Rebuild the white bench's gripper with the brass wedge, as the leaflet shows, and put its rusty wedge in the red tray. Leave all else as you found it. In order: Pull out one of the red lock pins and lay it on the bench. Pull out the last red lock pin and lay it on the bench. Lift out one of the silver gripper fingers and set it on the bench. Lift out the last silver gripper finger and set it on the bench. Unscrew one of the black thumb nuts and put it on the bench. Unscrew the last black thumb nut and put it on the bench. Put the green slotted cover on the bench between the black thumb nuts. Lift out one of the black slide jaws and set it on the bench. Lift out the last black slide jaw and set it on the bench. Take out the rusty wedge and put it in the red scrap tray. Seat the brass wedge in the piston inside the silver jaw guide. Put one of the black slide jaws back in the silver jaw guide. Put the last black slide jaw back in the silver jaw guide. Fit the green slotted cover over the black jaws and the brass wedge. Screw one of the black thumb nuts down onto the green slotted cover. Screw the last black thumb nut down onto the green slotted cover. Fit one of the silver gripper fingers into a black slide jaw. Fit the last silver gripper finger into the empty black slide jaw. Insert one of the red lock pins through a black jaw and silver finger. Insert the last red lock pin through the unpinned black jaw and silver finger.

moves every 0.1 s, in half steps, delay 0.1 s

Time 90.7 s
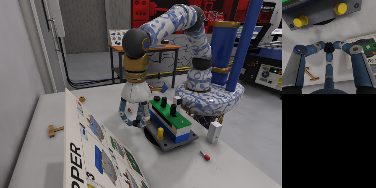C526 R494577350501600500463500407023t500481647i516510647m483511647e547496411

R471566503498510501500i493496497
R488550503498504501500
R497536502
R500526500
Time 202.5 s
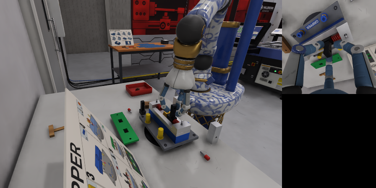C526 R528566356495600502442499419027t500478647i518511646m481511647e574478419

R500472500
R500458500
R499452503t500498500i502501500m499500500
R493458511500492500500
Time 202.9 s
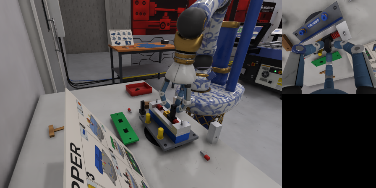C526 R528561356495600502442499419027t500478647i519511646m481511647e574477421

R483468523502482499500
R475482537501474497500
R469492546499466498500
R467498551499462498500
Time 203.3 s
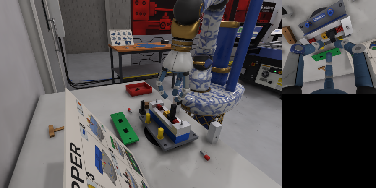C526 R525554361495600502451499413031t500476647i520512646m480511647e574475425

R467500551501462497500
R467500551502462499500
R465500552502462499500
R467504551501464497500
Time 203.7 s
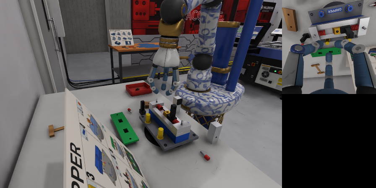C526 R518554371496600500478499403031t500476647i520512646m480511647e571472432

R467510551501464497500
R467522551502462499500
R465534552502462499500
R465544552502462499500
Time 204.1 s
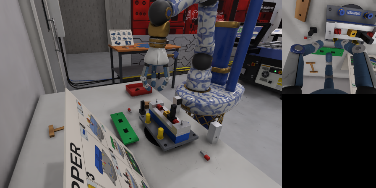C526 R511556382498600499505499400031t500476647i521512646m480511647e569471436

R467548551502462499500
R468550549502464499500
R470550545502468499500
R480548533502478499500
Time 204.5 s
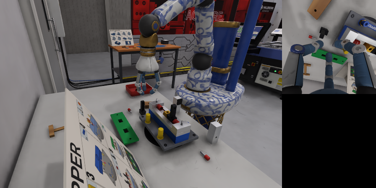C526 R504566393499600500532500405031t500476647i521512646m480511647e565472437

R489540518500488500500
R497522506500494500500
hold
hold
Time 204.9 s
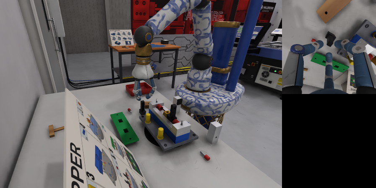C526 R501574397500600500543500410031t500476647i521512646m480511647e561473436

hold
R501508497
R500518496
R500530496
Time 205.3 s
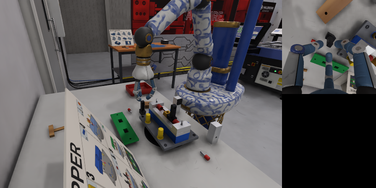C526 R501576397500600500543500410031t500476647i521512646m480511647e560474436

R499538498
R500538500
R501532502
R501518502e500504488
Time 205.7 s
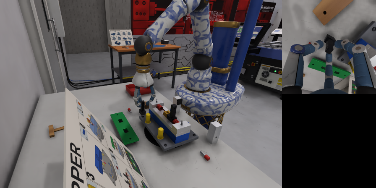C526 R501583397500600500543500410031t500476647i521512646m480511647e558475433

hold
hold
Rt500503500i498499500m503498500
R500500500t500505500i496498500m505497500
Rt500505500m505497500
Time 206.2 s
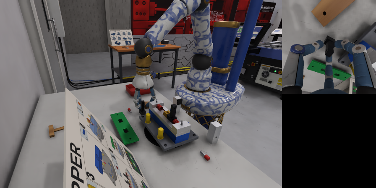C526 R501585397500600500543500410030t500477647i520512646m481511647e558476432

Rt500505500i496498500m505497500
Rt500505500i496498500m505497500
Rt500505500i496498500m505497499
Rt500505500i496498500m501500499
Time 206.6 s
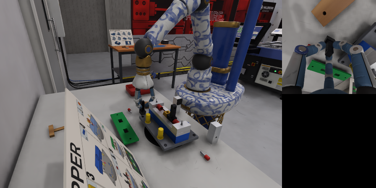C526 R501585397500600500543500410017t500484647i516509646m486508647e558476432

Rt500505500i500500499
Rt500502499i497498499m505498498
Rt500504497i493496497m510495496
Rt500502498i494497498m508495497
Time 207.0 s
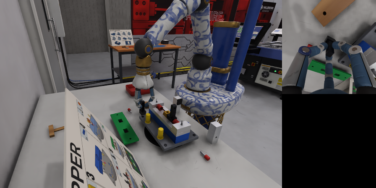C526 R501585397500600500543500410013t500488647i515508647m487508647e558476432

Ri494498497m507496497
Rm506497497
Rm507498497
hold
R500498500i493499498
R500488500m507497497
R500472500t500503498i493499497
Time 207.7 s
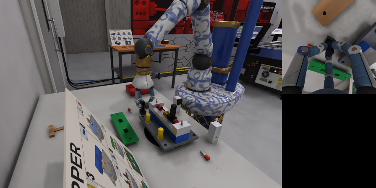C526 R501585397500600500543500410012t500488646i514508647m488506647e558476432

R502450496498500501500i493498497
R507430492499500503500
R514412485498500504500t500503499i492498497m509497496
R520400479499500505500
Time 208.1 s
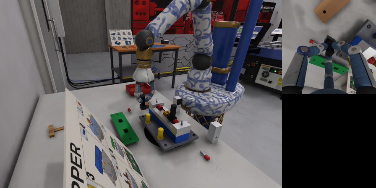C526 R502575396499600500543500410012t500488646i514508647m488506647e562473435

R530400471497500506500i492498496
R537412460496500509500
R554446441493500516500
R566480427490502519500
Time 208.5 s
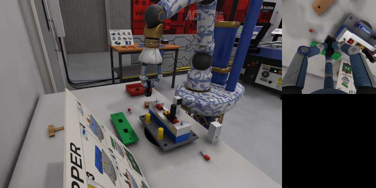C526 R508555390493600497543500410011t500488646i514508646m488506647e571469442

R572506424490502519500
R566518430492500518500
R545528451494500513500
R525530476
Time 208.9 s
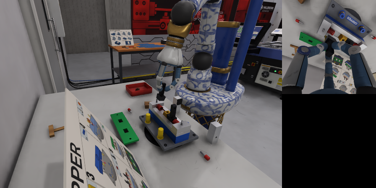C526 R523555373478597491542501409011t500488646i514508646m488506647e578467443

R508520493497500502500m510498496
R502506499
hold
hold
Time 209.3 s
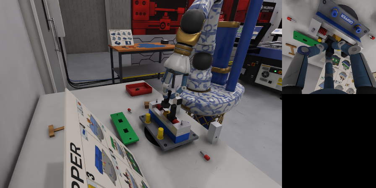C526 R524559371476596489542500409011t500488646i514508646m488506647e578467442

R499502503499494505500
R498506504497490511500
R498512504498492508500
R498518504
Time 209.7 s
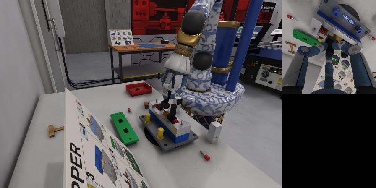C526 R524560372473595487545501411011t500488646i514508646m488507647e579467444

R499520503m509497495
R501520502t500502499
R501514502
R500506500
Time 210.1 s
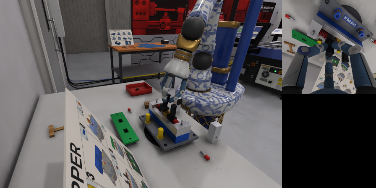C526 R524564372472595487546501411011t500488646i514508646m488506647e578467443

R501502502
R504500502
hold
hold
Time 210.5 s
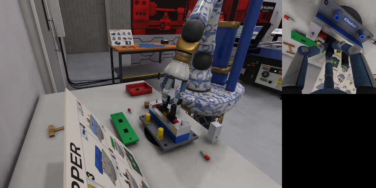C526 R524565372472595486546501411011t500488646i514508646m488506647e578467442

R495502499506500487500
R486504496513500474500
R479506491514500469500
R482504492513500470500
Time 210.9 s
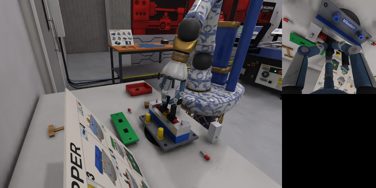C526 R523566372480598491546501411011t500488646i514508646m488506647e575469439

R488502495507500480500
R495500499502500492500
Rm510498496
hold
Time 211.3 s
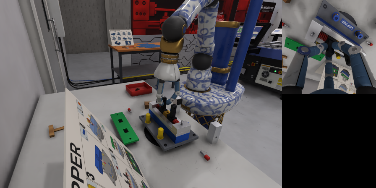C526 R521566371495600497546499411011t500488646i514508646m488506647e569472433

R500500500t500501500i494499498m507498497
Ri498500499m503499499
Rt500499500i501500500m499500500
Rt500499500i501501500m499501500
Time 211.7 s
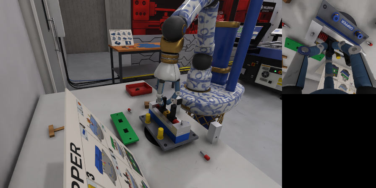C526 R521566371495600497546499411012t500488646i514508646m488506647e569472433

Rt500498500i502501500m499501500
Rt500497500m498501500
Rt500493500i505503500m494504499
Rt500493500i504502500
Ri502501500
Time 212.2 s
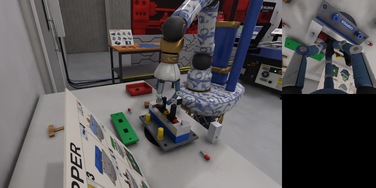C526 R521566371495600497546499411019t500484646i517510646m485508647e569472433

Rt500497500
Rm500501500
hold
R501498502
R501486502
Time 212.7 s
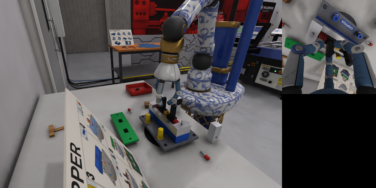C526 R521566371495600497546499411028t500478646i519511646m481511646e569472433

R500472500
R500458500
R499450498500502500500t500496500i503502500m497502500
R493456500500508500500t500491500i508505500m492504500
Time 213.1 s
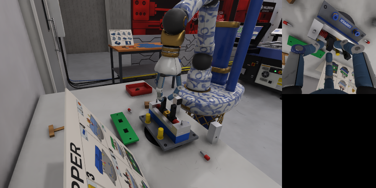C526 R521560371495600497546499411028t500478646i519511646m481511646e570471434

R485470497502516499500t500486500i512507500m488507500
R479484496502522499500t500484500i515509500m485508500
R476494495500526500500t500483500i516509500m484509500
R473498497500530500500t500484500i515509500m485509500
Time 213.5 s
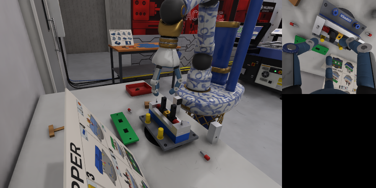C526 R518554371495600498534500406060t500461646i533519646m467519646e570471434

R470500496499532498500m490506500
R469500495499536498500
R467500496500536500500
R467500496500536500500
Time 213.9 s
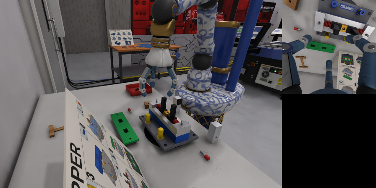C526 R511554370496600499507500400087t500448646i545526646m456526646e566474429

R467500496500536500500
R470500496499534498500e490516478
R473500497499530498500
R473502497500530500500
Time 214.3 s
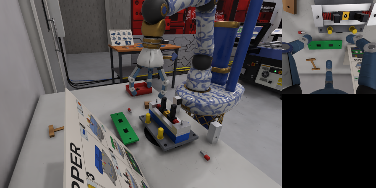C526 R505554369497600500485500401088t500448646i545526646m455526646e564477426

R470506496500532500500
R469512495500534500500
R467516496500536500500
R466522497500536500500
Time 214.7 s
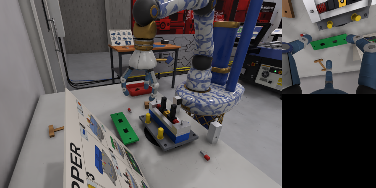C526 R498556368498600501459500409088t500448646i545526646m455526646e559482421

R467528496497536499500
R467534496497536499500
R467538496498536501500
R467544496498538501500
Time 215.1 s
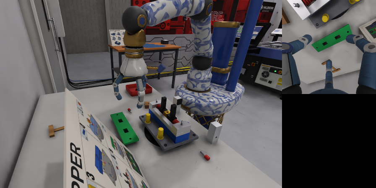C526 R492562367499600501439500421088t500448646i545526646m455526646e555485417

R467548496497538499500
R467552496497536499500
R467552496500534500500
R470552496500534500500
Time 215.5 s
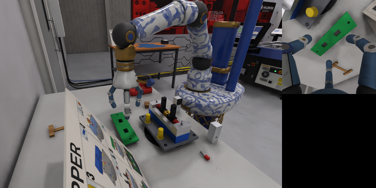C526 R485573366500600500420500441088t500448646i545526646m455526646e550492413

R473552497498530501500
R481548499498522501500
R488538500498512501500
R496522500
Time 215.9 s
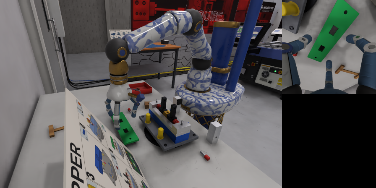C526 R480584365500600500409500458088t500448646i545526646m455526646e545500409

hold
hold
hold
R498506497
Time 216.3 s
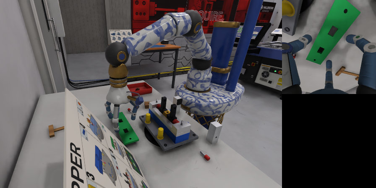C526 R480585365500600500409500458088t500448646i545526646m455526646e545500409

R499512494
R500520496
R500524500
R500524500
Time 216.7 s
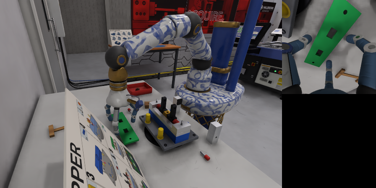C526 R480589364500600500409500458088t500448646i545526646m455526646e544502408

R500520500
hold
hold
R500500500
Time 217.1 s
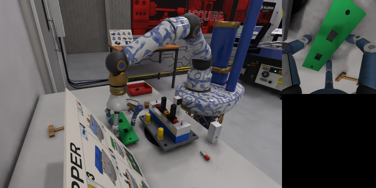C526 R480592364500600500409500458088t500448646i545526646m455526646e543503407

Rt500506500i495497500m505497500
Rt500511500i490494500m510494500
Rt500512500i490494500m510494500
Rt500501500i498499500m502499500
Rt500504499i497496499m503497499
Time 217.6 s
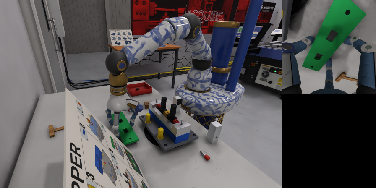C526 R480592364500600500409500458071t500454647i537523646m464522646e543503407

Rt500506499i495495499m505495499
Rt500507499
Rt500510499i494494499m506494499
Ri494493499m505494499
Rt500509499i495493499
hold
R501494502
R501482502i496493499m504493499
R504464500
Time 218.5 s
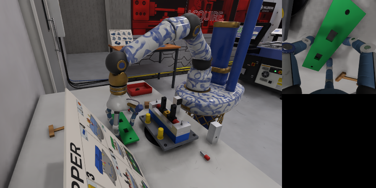C526 R480591364500600500409500458070t500454647i535522646m465522646e544503408

R513444499
R525426499i498493499m502493499
R538414499
R546408496e545454513
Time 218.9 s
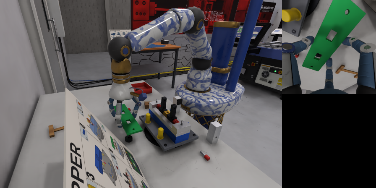C526 R484579364499600500409499458070t500454647i536522646m465521646e547498410

R552406498
R556410498
R561416497
R574436496
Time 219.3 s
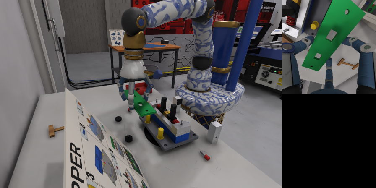C526 R495560364499600500409499458070t500454647i536521646m465521646e557487414

R592466495
R599488496
R597498497
R579508496
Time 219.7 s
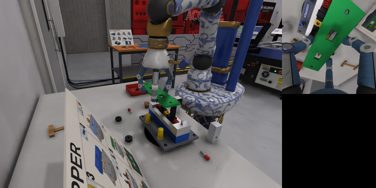C526 R513554363499600500409499458070t500454647i536521646m465521646e568479420

R547520498
R521520500
R504510500
hold
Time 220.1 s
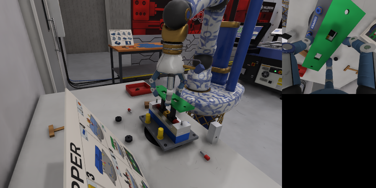C526 R522557363499600500409499458070t500454647i536521646m465521646e574475423

hold
R499504498
R499510494501502502500
R500516496
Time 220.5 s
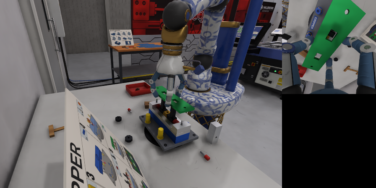C526 R522558362499600500409500458070t500454647i536521646m465521646e574476422

R499520498
R498524501
R500528500
R500526500
